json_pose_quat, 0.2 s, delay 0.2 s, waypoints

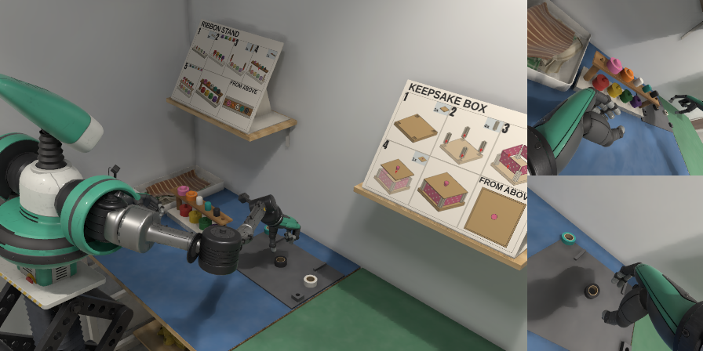R 570 -362 110, 1 2 -100, 100 -9 1, 56, tips 15 11 124, 24 82 125, 6 82 125, -10 40 66, -22 39 60. L 460 106 90, -6 -97 -24, -96 -1 26, 22, tips 15 -28 124, 21 -66 126, 4 -66 125, -13 -66 122, -27 -68 109. Base. Camera -641 -1279 1165, 68 56 -47, 64 -77 1
{"right": {"position": [0.570, -0.362, 0.110], "rotation": [0.003, -0.739, -0.674, -0.008], "gripper": 0.056, "thumb": [0.015, 0.011, 0.124], "index": [0.024, 0.082, 0.125], "middle": [0.006, 0.082, 0.125], "ring": [-0.010, 0.040, 0.066], "little": [-0.022, 0.039, 0.060]}, "left": {"position": [0.460, 0.106, 0.090], "rotation": [0.502, 0.614, -0.495, 0.356], "gripper": 0.022, "thumb": [0.015, -0.028, 0.124], "index": [0.021, -0.066, 0.126], "middle": [0.004, -0.066, 0.125], "ring": [-0.013, -0.066, 0.122], "little": [-0.027, -0.068, 0.109]}, "base": [0.000, 0.000, 0.000]}

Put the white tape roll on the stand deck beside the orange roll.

{"right": {"position": [0.571, -0.449, 0.072], "rotation": [0.011, -0.731, -0.682, -0.013], "index": [0.024, 0.083, 0.125], "little": [-0.021, 0.039, 0.060]}, "left": {"position": [0.460, 0.105, 0.089], "index": [0.021, -0.065, 0.125]}}
